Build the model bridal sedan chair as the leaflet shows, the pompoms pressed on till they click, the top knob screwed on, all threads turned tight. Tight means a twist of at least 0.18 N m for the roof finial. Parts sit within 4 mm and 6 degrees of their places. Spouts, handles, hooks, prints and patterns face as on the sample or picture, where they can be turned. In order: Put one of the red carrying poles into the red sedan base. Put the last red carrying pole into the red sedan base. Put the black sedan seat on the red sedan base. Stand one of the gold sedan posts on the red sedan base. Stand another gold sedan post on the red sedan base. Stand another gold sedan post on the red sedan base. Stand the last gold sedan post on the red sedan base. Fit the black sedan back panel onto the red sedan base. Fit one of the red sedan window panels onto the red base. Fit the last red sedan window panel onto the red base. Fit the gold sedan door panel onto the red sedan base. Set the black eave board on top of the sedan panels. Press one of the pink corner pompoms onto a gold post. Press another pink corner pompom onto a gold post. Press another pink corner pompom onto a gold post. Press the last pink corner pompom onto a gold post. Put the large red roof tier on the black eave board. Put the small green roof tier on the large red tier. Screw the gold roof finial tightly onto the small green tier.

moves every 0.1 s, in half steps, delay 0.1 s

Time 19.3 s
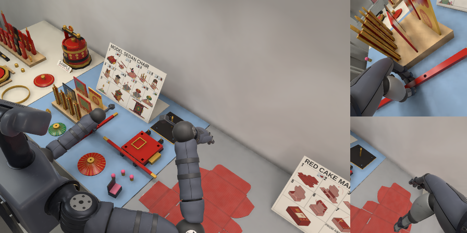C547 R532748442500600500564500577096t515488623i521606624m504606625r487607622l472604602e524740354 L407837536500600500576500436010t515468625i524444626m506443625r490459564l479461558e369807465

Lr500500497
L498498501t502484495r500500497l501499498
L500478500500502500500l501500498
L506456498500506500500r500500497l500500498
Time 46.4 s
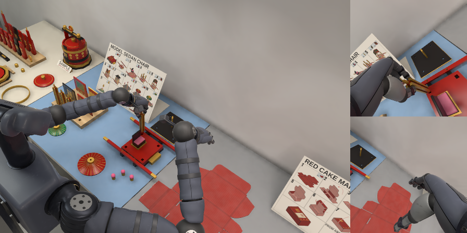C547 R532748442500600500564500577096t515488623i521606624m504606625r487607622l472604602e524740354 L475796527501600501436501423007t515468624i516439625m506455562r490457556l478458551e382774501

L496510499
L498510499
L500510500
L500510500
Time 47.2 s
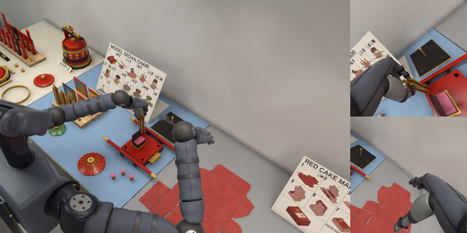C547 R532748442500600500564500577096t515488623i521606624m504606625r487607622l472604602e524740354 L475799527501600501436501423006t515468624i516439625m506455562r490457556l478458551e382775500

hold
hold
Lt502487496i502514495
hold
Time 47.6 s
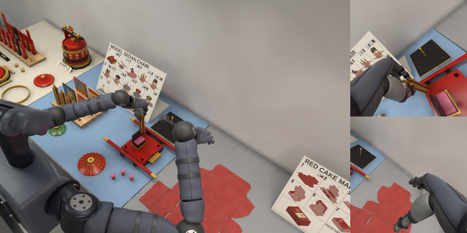C547 R532748442500600500564500577096t515488623i521606624m504606625r487607622l472604602e524740354 L475799527501600500436501423007t515469624i516439626m506455562r490457556l478458551e382775500

Lt502488497i502513496
Lt501495499i501505499
Lt499500500i500499500
Lt500501500i500498500
Lt500503500i499497500
Lt500504500i499497500
Lt500505500i500495500m500500502r500501502l500501501
Lt500503500m500501507r500502506l501503503
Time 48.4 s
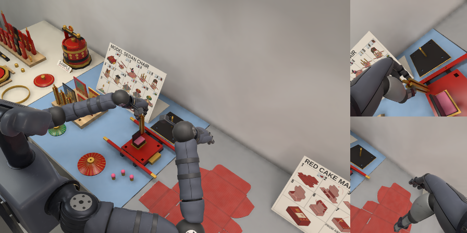C547 R532748442500600500564500577096t515488623i521606624m504606625r487607622l472604602e524740354 L475799527501600500436501423013t515472625i515435626m506455562r490457556l478458551e382775500

Lm500501505r500501504l501502506
Lm500501507r500503504l501501504
Lm500500505r500502504
L498490499m500500505l500500502
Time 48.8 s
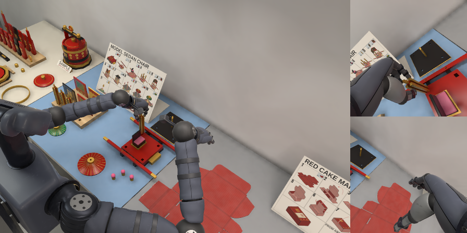C547 R532748442500600500564500577096t515488623i521606624m504606625r487607622l472604602e524740354 L475799527501600500436501423016t515474624i515431626m506457570r490460562l479460556e382775500

L498476499r500500502
L498470499r500500502l500500502
L499472496499500502500
L499482496r500499501l500500501
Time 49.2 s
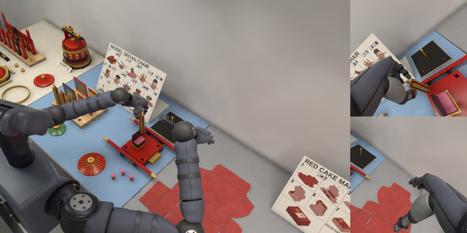C547 R532748442500600500564500577096t515488623i521606624m504606625r487607622l472604602e524740354 L474794527501600500436501423016t515475624i515431626m506456574r490461565l478460558e383773501

Lr500499501
hold
Ll501501501
Lt500498500i499502500
Lt500495500i500506500
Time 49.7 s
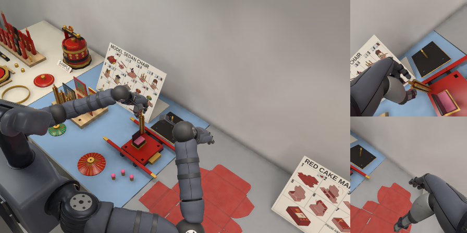C547 R532748442500600500564500577096t515488623i521606624m504606625r487607622l472604602e524740354 L474792527500600500436500423015t515474624i515432626m506456574r490460566l479461560e383773502

L499504502t500495500
Lt500495500i500507500
L499504502t500496500i500506500
L501504502500502500500t500495500i501506500
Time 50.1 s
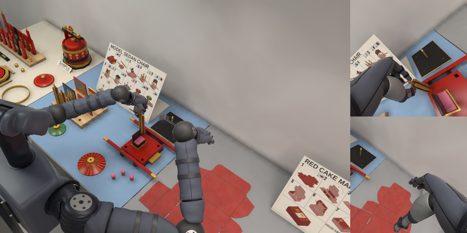C547 R532748442500600500564500577096t515488623i521606624m504606625r487607622l472604602e524740354 L474793527500600500436500423005t515468625i515440626m506456574r490460566l479461560e383773502

L501506502t500495500
L500508500t500499499i500503499
L500512500t501491497i502510496m500500499r500500499l500499499
L499518498t502486495i503515494m500500497r500500497l500500497
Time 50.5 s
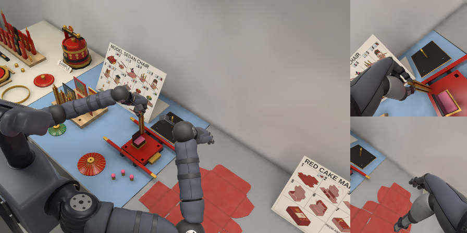C547 R532748442500600500564500577096t515488623i521606624m504606625r487607622l472604602e524740354 L474794527500600500435500424000t515465624i516445625m506456574r490460566l479461559e382773501

L499524498t502478492i504521491l501500497
L499528498t503469485i505530484m500500497r500500497l501500497
L499530498t503470486i506529485m500500497r500500497
L498530499t502473488i505528486m500500497r500500497l500500498
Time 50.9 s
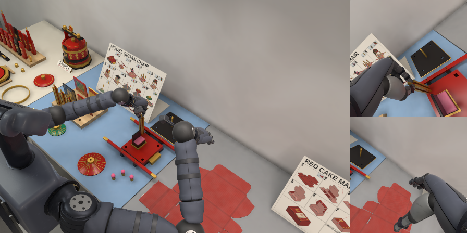C547 R532748442500600500564500577096t515488623i521606624m504606625r487607622l472604602e524740354 L475797527501600501435501424000t516463624i516445625m506456570r490460562l479461556e382775501

L498528499t502477490i505526488m500500497r500500497l500500498
L498524499t501480492i504522490m500500497r500500497l500500498
L498522499t500485494i503519492m500500497l500499498
Lt500489496i503515494m500500497r500499498l500499498
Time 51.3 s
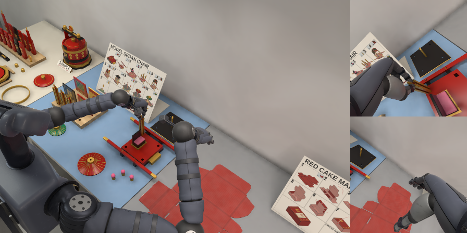C547 R532747442500600500564500577096t515488623i521606624m504606625r487607622l472604602e524740354 L475798527501600501435502424000t517462623i517444626m507456566r491460559l479460553e382775500

Lt499492497i501512495
Lt497493498i500511496m500499498
L498508499t499497499i500505498m500499500
L498488499t501500500i501500500m500500501r500501501l500500501
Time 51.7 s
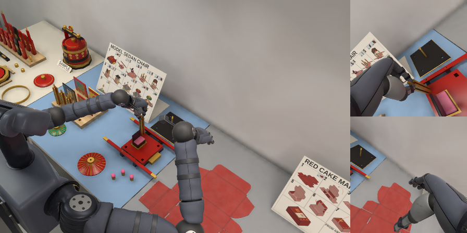C547 R532748442500600500564500577096t515488623i521606624m504606625r487607622l472604602e524740354 L474798527501600500435501424000t516463623i517444626m507455563r491459557l479460552e382775500

L498466501t501501500i501498500
L496446501t501502500i501497500
L469448509t501503500i501496500
L435460520t499510500i499489500m500501504r500500502l500500502
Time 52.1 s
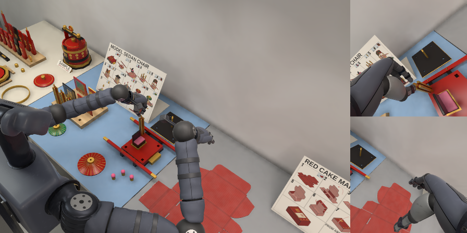C547 R532748442500600500564500577096t515488623i521606624m504606625r487607622l472604602e524740354 L472789528500600500435500424002t517465624i518441626m507456564r491460558l478460553e381772503

L415478530t498518501i498483500m500500506r500500503l500500503e426496525
L406490535500500500500t498514501m500500506r500501503l500500503
L404496535m500500505r500500502l500500503
L405498533i499498500m500500504r500500502
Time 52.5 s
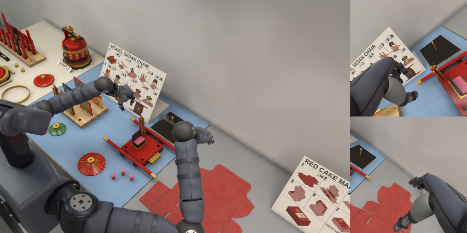C547 R532748442500600500564500577096t515488623i521606624m504606625r487607622l472604602e524740354 L452786535500600500435500424026t515481625i516424626m507456572r491461562l478460556e363772507

L405500531t500501500r500500502l500500502
L405500533r500500502
L403500533r499499503l501501502
L405500533
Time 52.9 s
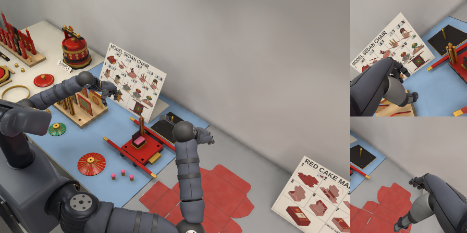C547 R532748442500600500564500577096t515488623i521606624m504606625r487607622l472604602e524740354 L431786542500600500435501424028t515482625i515424626m507456574r490460565l478460559e343771507

L405500533
L405500533
L405500533
L405498533e411456479
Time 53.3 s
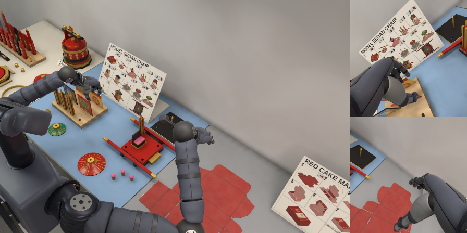C547 R532748442500600500564500577096t515488623i521606624m504606625r487607622l472604602e524740354 L410786549500600500435500424028t515482625i515424626m507456574r490460566l479461560e323766503

L403498533
L403500533
L407506532
L411512531
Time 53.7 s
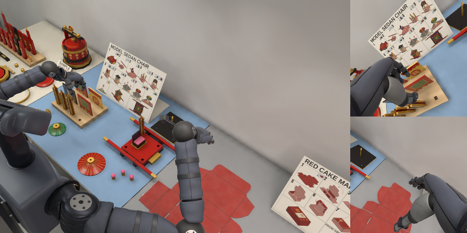C547 R532748442500600500564500577096t515488623i521606624m504606625r487607622l472604602e524740354 L389786556500600500435500424028t515482625i515424626m507456574r490460566l479461560e305753497

L430520524
L456526514
L479522508
hold
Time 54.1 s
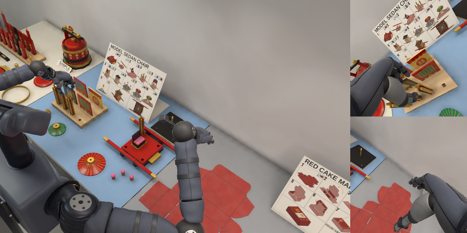C547 R532748442500600500564500577096t515488623i521606624m504606625r487607622l472604602e524740354 L378791560500600500435500424028t515482625i515424626m507456574r490460566l479461560e298744493

hold
hold
L501520498t500498500i500503500
L502540499500498500500t500494500i500506500
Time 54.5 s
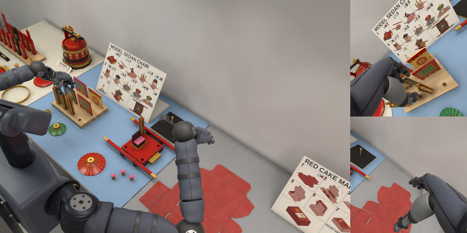C547 R532748442500600500564500577096t515488623i521606624m504606625r487607622l472604602e524740354 L378792560500600500435500424027t515482625i515425626m507456574r490460566l479461560e298745493

L502550499i500506500
L502550499t500495500i500506500
L500542500t500495500i500506500
L499530498t500495500i500506500
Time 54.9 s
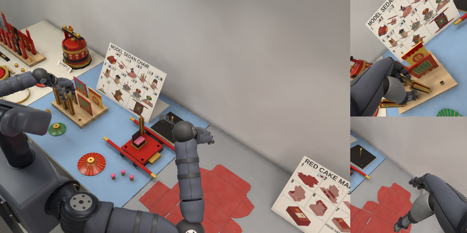C547 R532748442500600500564500577096t515488623i521606624m504606625r487607622l472604602e524740354 L378803560500600500436500423016t515475625i516433626m507456574r490460566l479461560e299750492

L500514500t500495500i500507500
Lt500495500i500507500
Lt500495500i501507500
L499500498t500498499i501503499
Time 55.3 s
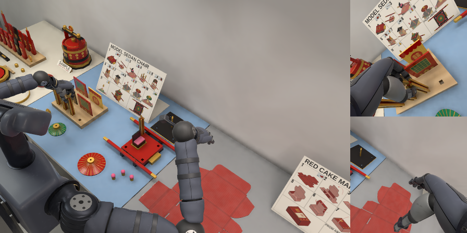C547 R532748442500600500564500577096t515488623i521606624m504606625r487607622l472604602e524740354 L378805560500600500436500423008t515471625i516439626m507456574r490460566l479461560e299752492

Lt500491497i501510496m500500499r500500499l500500499
Lt501483494i502516493m500500497r500500497l500500497
Lt502479493i503520492
Lm500500497r500500497l501500497
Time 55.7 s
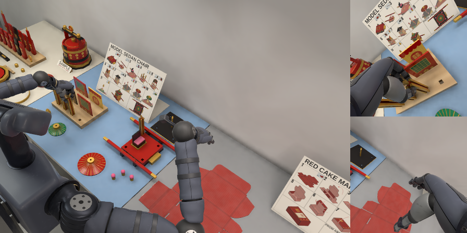C547 R532748442500600500564500577096t515488623i521606624m504606625r487607622l472604602e524740354 L378805559500600500436500423006t515469624i516441625m507456572r490460564l479461557e299751492

L500496500m500500497r500500497
L500478500m500500497l501499498
L502458499m500500497r500500497l500499498
L513442494
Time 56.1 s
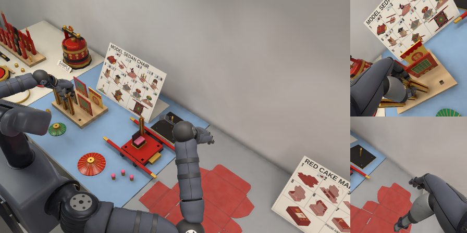C547 R532748442500600500564500577096t515488623i521606624m504606625r487607622l472604602e524740354 L378800559500600500436500423006t515469624i516441625m507456568r490460560l479460554e299749492

L526432489m500500497r500499497l500500498
L548432480
L569436470m500500497r500499498l500499498
L580440465
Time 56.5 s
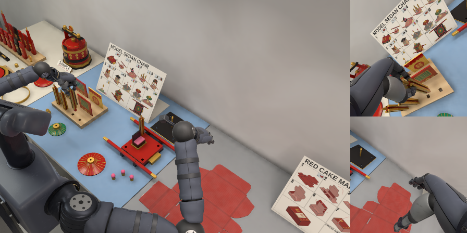C547 R532748442500600500564500577096t515488623i521606624m504606625r487607622l472604602e524740354 L388786555500600500436500423006t515469624i516441625m507456565r490459558l478459552e305753496

L581444465m500499498r500499499
L583444464
L583444464
L583446464r499499499
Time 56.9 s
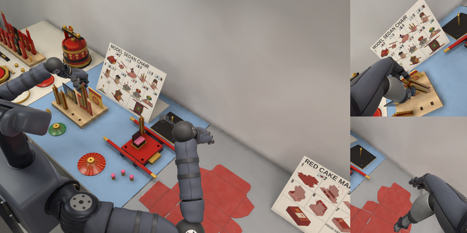C547 R532748442500600500564500577096t515488623i521606624m504606625r487607622l472604602e524740354 L406773548500600500436500423007t515469624i516441625m507455563r490458557l478459551e322760505

L583448464
L585452464
L587458461
L591466460
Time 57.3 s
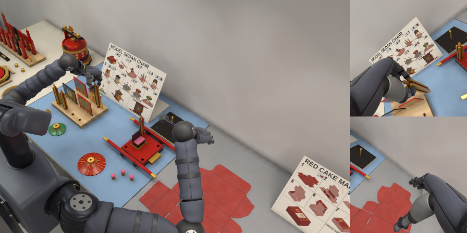C547 R532748442500600500564500577096t515488623i521606624m504606625r487607622l472604602e524740354 L425763540500600500436500423007t515469624i516441625m507455563r489458556l478459551e344760512

L592472459
L594480459
L594488459
L594496459
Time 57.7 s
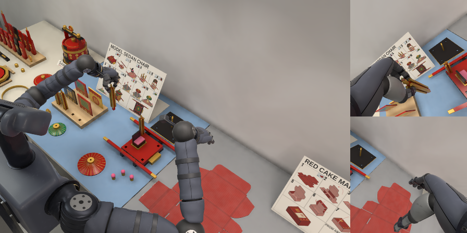C547 R532748442500600500564500577096t515488623i521606624m504606625r487607622l472604602e524740354 L446758531500600500436500423007t515469624i516441625m507455563r489458556l478459551e366758513

L594502457
L596510456
L594516459
L592524459
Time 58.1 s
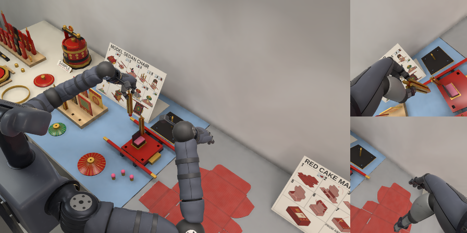C547 R532748442500600500564500577096t515488623i521606624m504606625r487607622l472604602e524740354 L467760522500600500436500423007t515469624i516441625m507455563r489458556l478459551e385756509

L591530460
L587540461e555490474
L580552465e544486479
L569566470e537504475
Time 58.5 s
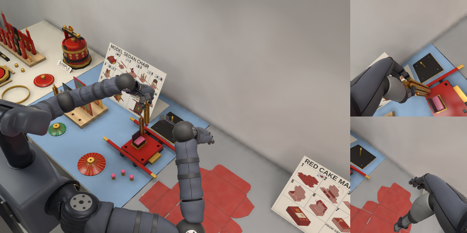C547 R532748442500600500564500577096t515488623i521606624m504606625r487607622l472604602e524740354 L487769513499600500436500423007t515469624i516441625m507455563r489458556l478459551e398754503

L556580476
L541590482499502498500
L526592489
L511578495
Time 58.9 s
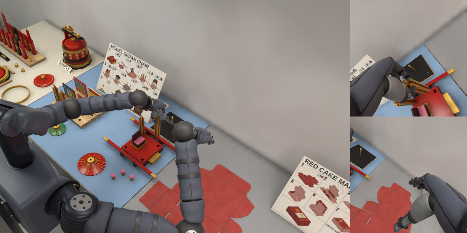C547 R532748442500600500564500577096t515488623i521606624m504606625r487607622l472604602e524740354 L497788509500600500435500424007t515469624i516441625m507455563r489458556l478459551e403761497

L503556497
L499530498
hold
hold
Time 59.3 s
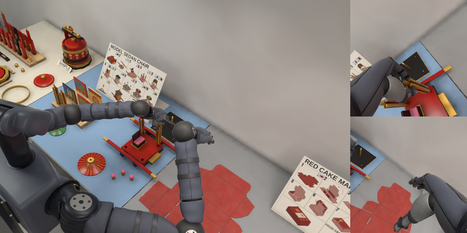C547 R532748442500600500564500577096t515488623i521606624m504606625r487607622l472604602e524740354 L497796509500600500435500424007t515469624i516441625m507455563r489458556l478459551e402765495

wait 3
L501504502500498500500
L501508502
L500510500
L499510498
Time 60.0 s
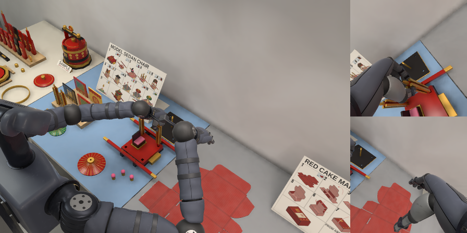C547 R532748442500600500564500577096t515488623i521606624m504606625r487607622l472604602e524740354 L497797509500600500436500423007t515469624i516441625m507455563r489458556l478459551e402765495

L500510500502498499500
L500510500
L498510501500500500500
L498512501
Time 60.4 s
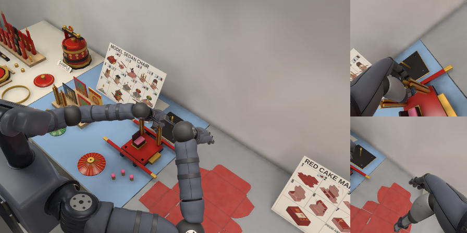C547 R532748442500600500564500577096t515488623i521606624m504606625r487607622l472604602e524740354 L497799509501600501436501423006t515469624i516441625m507455563r489458556l478459551e402766495

L498514501
L498518501
L501500502500500500500
hold
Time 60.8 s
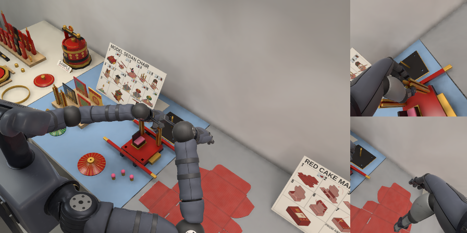C547 R532748442500600500564500577096t515488623i521606624m504606625r487607622l472604602e524740354 L497800509501600501436501423006t515469624i516441625m507455563r489458556l478459551e402767494

Lt503481494
hold
hold
hold
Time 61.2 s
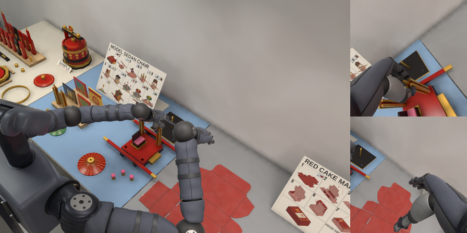C547 R532748442500600500564500577096t515488623i521606624m504606625r487607622l472604602e524740354 L497800509501600500436501423006t515469624i516441625m507455563r489458556l478459551e402767494

L498498499501500502500t503484495i503515494
Lt501494498i501506498
Lt500501500i500499500
L500498500t500502500i500498500
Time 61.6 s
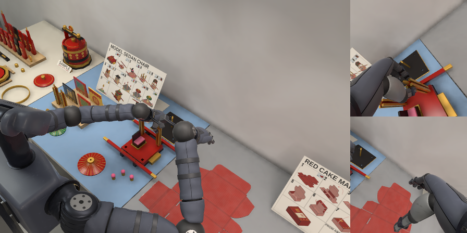C547 R532748442500600500564500577096t515488623i521606624m504606625r487607622l472604602e524740354 L497800509500600501436500423008t516470624i516440625m507455563r489458556l478459551e402767494

Lt500503500i500497500
Lt500504500i499497500
Lt500504500i499494500m500500503r500502503l500501503
Lt500502500m500501506r500502506
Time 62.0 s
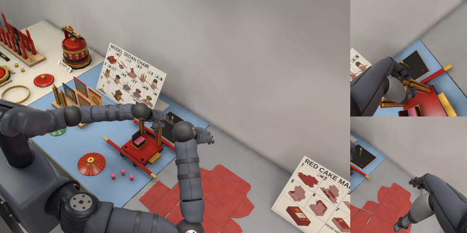C547 R532748442500600500564500577096t515488623i521606624m504606625r487607622l472604602e524740354 L497799509500600501436500423014t516474624i515436626m507455563r489458556l478459551e402767494

Lm500503506r500500505
Lm499501506r500500503l501502503
L500498500m499499504r500500502l501502503
L498488501m500499503r500500502l501501503
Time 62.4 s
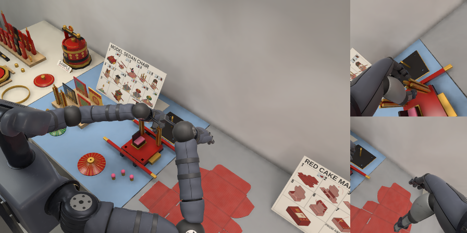C547 R532748442500600500564500577096t515488623i521606624m504606625r487607622l472604602e524740354 L497799509500600501436500423016t515475624i515432626m506457571r490459562l478461556e402766494

L498474499m500500502r500500502
L497470497498502501500m500500502r500500502l501500502
L496474495r500500502
L497484497m500500501l500500501
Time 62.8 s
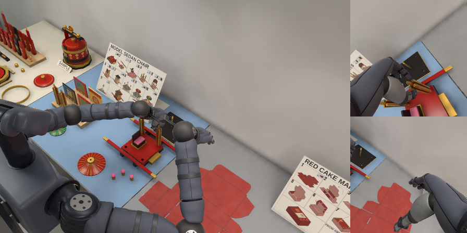C547 R532748442500600500564500577096t515488623i521606624m504606625r487607622l472604602e524740354 L497794509500600500436500423016t515475624i515432626m506456574r490459565l479462559e402764495

hold
hold
hold
L498502501t499496500i500506500
L498504501500502500500
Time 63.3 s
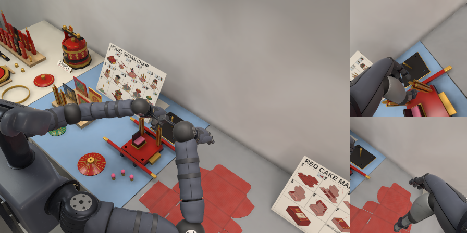C547 R532748442500600500564500577096t515488623i521606624m504606625r487607622l472604602e524740354 L497793508500600500436500423015t515474624i515433626m506456574r490459566l479462559e402764495

L500504500t500496500i501506500
L500504500t500496500i501506500
L500504500t500496500i500506500
L498506501t500496500i500505500
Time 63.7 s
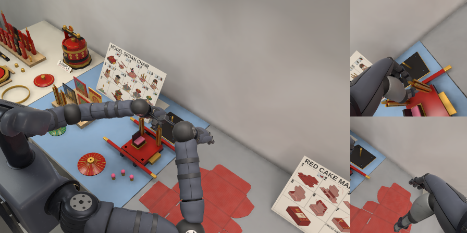C547 R532748442500600500564500577096t515488623i521606624m504606625r487607622l472604602e524740354 L497794508500600500435500424005t515469624i516441626m506456574r490459566l479462559e402765495

L500510500t500496500
L500512500t500496500
L499516498t500496500
L497524497t500495499i501507498
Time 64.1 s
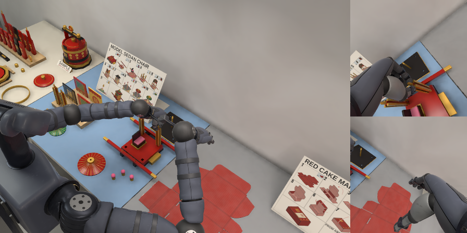C547 R532747442500600500564500577096t515488623i521606624m504606625r487607622l472604602e524740354 L497795508500600500435500424000t515466624i516444626m506456574r490459566l479462559e402765495

L498528499t501484494i503518493m500500497r500500498l500499498
L498528501t502478491i504523489r500500497l501499497
L498530501t501482493i503518492m500500497
L498528501t501484494i503517493m500500497r500500497l501499498
